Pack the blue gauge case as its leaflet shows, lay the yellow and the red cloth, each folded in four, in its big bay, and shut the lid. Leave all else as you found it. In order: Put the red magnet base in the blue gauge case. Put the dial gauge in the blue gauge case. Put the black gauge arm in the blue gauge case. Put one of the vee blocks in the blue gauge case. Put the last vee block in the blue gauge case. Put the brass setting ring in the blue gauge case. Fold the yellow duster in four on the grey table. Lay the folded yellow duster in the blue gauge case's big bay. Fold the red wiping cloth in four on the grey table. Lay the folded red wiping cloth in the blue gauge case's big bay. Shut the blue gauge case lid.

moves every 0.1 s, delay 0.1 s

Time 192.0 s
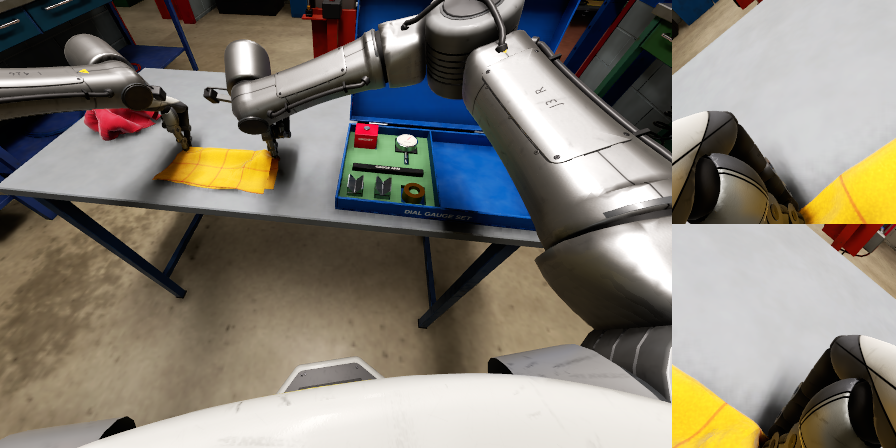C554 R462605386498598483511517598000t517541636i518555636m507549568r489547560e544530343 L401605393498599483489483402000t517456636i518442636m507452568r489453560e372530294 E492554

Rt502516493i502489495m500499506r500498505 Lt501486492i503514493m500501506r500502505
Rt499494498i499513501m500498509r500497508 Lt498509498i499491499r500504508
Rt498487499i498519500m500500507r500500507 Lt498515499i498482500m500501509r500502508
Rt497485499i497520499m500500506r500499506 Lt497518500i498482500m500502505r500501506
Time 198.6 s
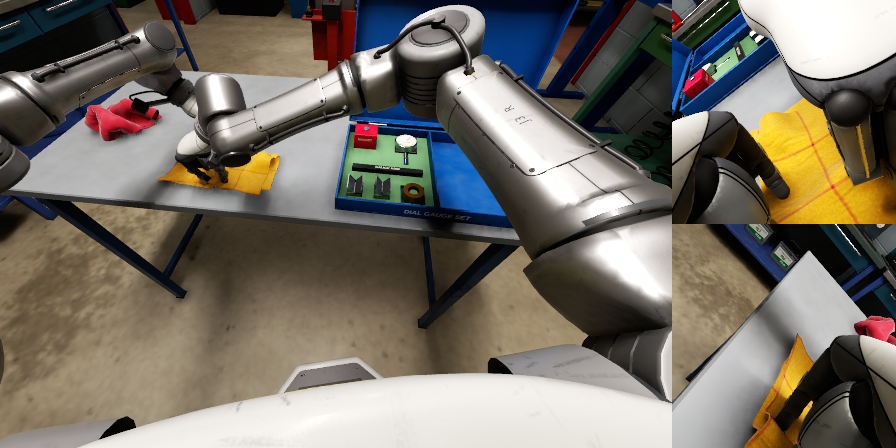C554 R427608363502598518401500513014t515527634i517567636m507547580r489543571e536536343 L430608387500600500401500513017t515472634i516424635m507453580r489457571e386547310 E492554

Rt501505500i501493500 Lt501495500i501506500
Rt501506500i501493500
Rt501506500i501491499 Lt501495500i500506500
Rt501507500i500496499 Lt501496500i500506500
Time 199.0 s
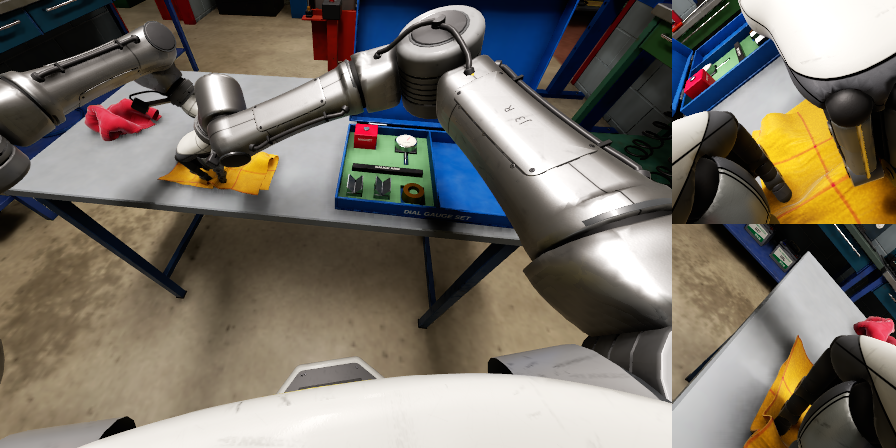C554 R427608363502598518401499513009t515530635i517563637m507547580r489543571e536536343 L431608387501600500401501513011t516467634i516428636m507453580r489457571e386547310 E492554

Rt501513497i502484495m500500499r500500499 Lt501495500i501507500
Rt503526491i505472488m500500496r500500497 Lt501495500i501508500
Rt505539483i508464479 Lt501495500i501503499
Rt505540482i508465479m500500497r500500497 Lt501495500i500502499
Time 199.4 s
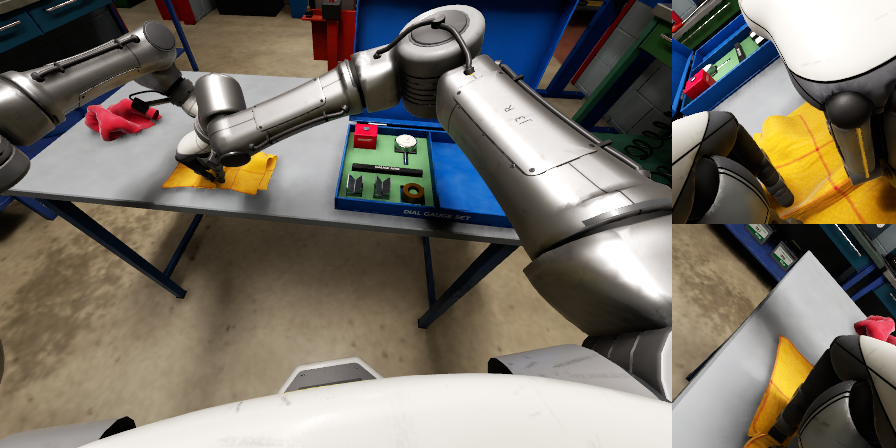C554 R427608363502598518401500513000t516535634i519552635m507547578r489543569e536536343 L431607387501600500401501513004t516463635i517433637m507453580r489457571e386547310 E492554

Rt505539482m500500497r500500497 Lt501494500
Rt505539482i508465478m500500497r500500497 Lt501495499i501505499
Rt505539482m500500497r500500497 Lt502481493i503520494m500500498r500500498
Rt505539482m500500497r500501497 Lt504469485i506533486m500500496r500500497
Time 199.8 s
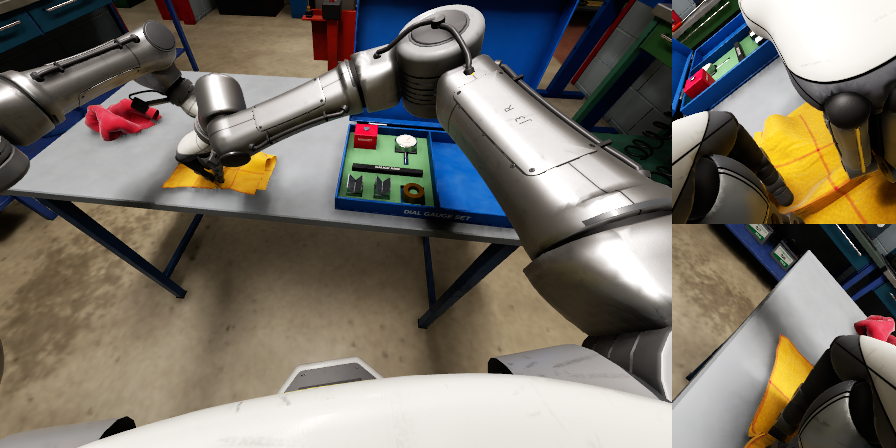C554 R427608363502598518401500513000t516536634i518553635m507547574r489543565e536536343 L430608387500600500401500513001t517459635i517432636m507453580r489457571e386547310 E492554

Rt505539482i508464478m500500497r500501497 Lt504467482i507535482r500500497
Rt505539482m500500497r500501497 Lt504469483m500500497r500500497
Rt505539482m500500497r500501498 Lt504469483m500500497r500500497
Rt505539482m500501498 Lt504469483m500500497r500500497
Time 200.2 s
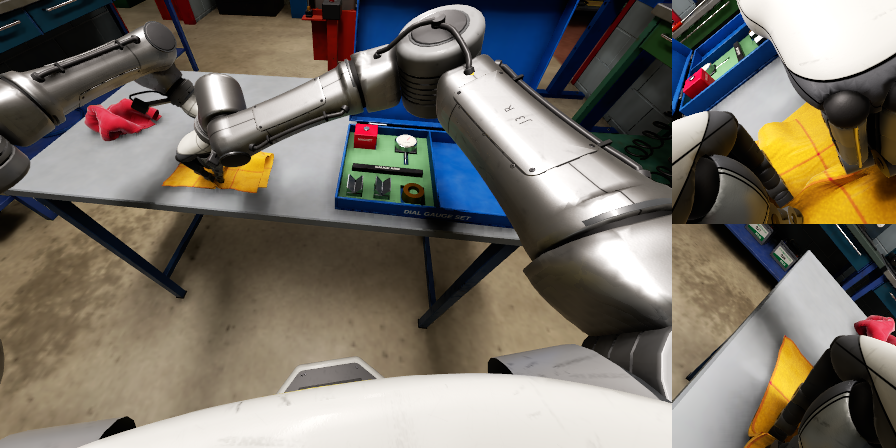C554 R427608363502598518401500513000t516536634i518553635m507548570r489545562e536536343 L430608387500600500401500513000t518454633i517438635m507453576r489457567e386547310 E492554

R501502498t505539482m500501498r499502499 L500502499t504469484m500500497r500499497
R501500498t505539482 L500499499t504469484m500500497r500499497
R500495498t505539482e499494499 L500494499t504469484m500500497r500499497
R500487498t505539482 L500487499t504469484m500500497r500499498
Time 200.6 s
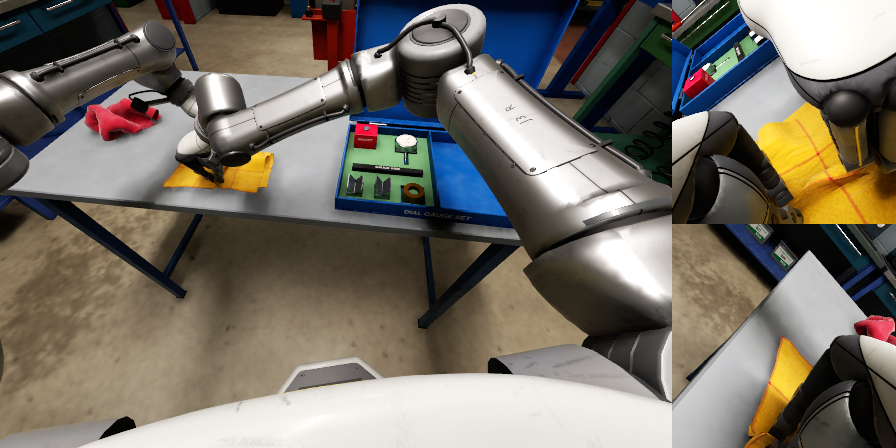C554 R427607363502598518401500513000t516537634i518553635m507549568r489547560e537536342 L430607386500600500401500513000t518454633i517438635m507453572r489456563e386546310 E492554

R501477498t505539482 L501478499t504469484m500500497
R502474498t505539482 L502474499t504469484m500499497r500498499
R502478499t505539482 L502478498t504469484
R501486499t505539482 L501485499t504469484e504492501
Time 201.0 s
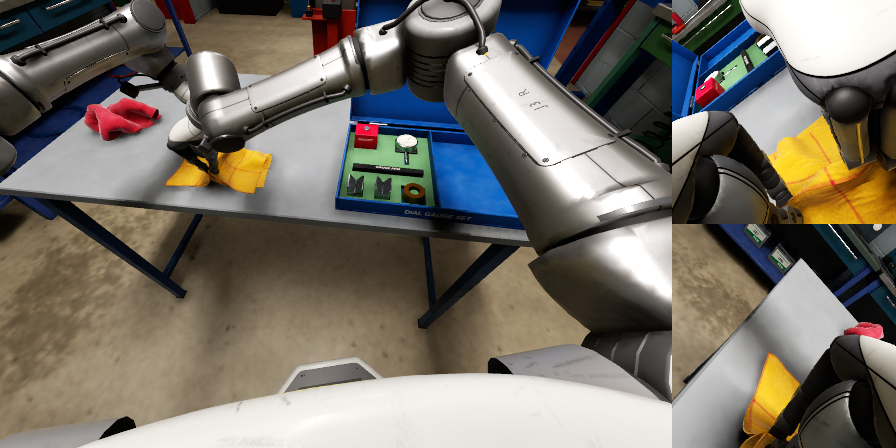C554 R427599363502598518401500513000t516537634i518553635m507549567r488547560e537530342 L430599386500600500401500513000t518454633i517438635m507452568r489454561e386543309 E492554

R500493499t505539482 Lt504469484
R501497499t505539482 L501497499t504469484
Rt505539482 Lt504469484
Rt505539482 Lt504469484
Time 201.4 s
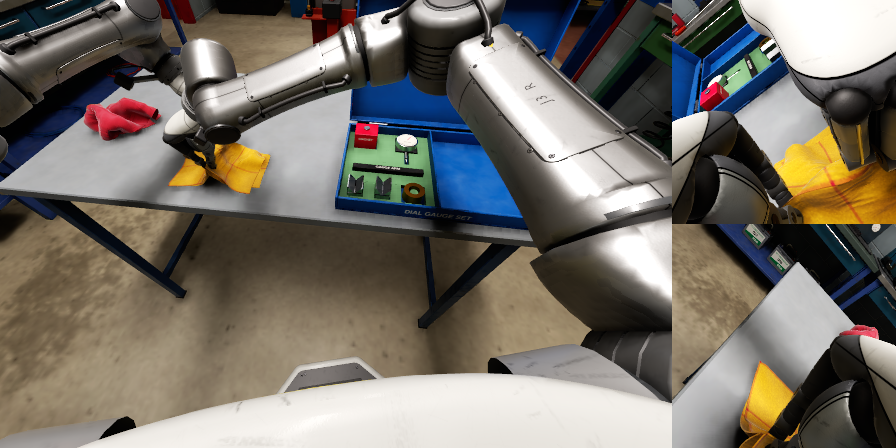C554 R427596363502598518401500513000t516537634i518553635m507549567r488547560e537527341 L430596386500600500401500513000t518454633i517438635m507452568r489453560e386540309 E492554

Rt505539482 Lt504469484
R501495499t505539482 L501495499t504469484
R501489499t505539482 L501489499t504469484
R501477499t505539482 L501477499t504469484
R502465499t505539482e500480496 L501464499t504469484
